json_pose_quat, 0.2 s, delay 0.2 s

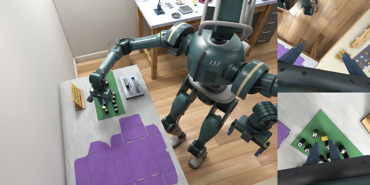R 534 -322 57, -1 0 -100, 54 -84 -1, 26. L 292 356 240, 0 0 -100, 0 100 0, 110. Base. Camera 835 390 1031, -40 -50 -77, -75 66 -4
{"right": {"position": [0.534, -0.322, 0.057], "rotation": [0.002, -0.959, -0.282, 0.004], "gripper": 0.026}, "left": {"position": [0.292, 0.356, 0.240], "rotation": [0.000, -0.001, 1.000, 0.000], "gripper": 0.110}, "base": [0.000, 0.000, 0.000]}

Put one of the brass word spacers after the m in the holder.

{"right": {"position": [0.537, -0.323, 0.055], "rotation": [0.001, -0.961, -0.276, 0.001]}}
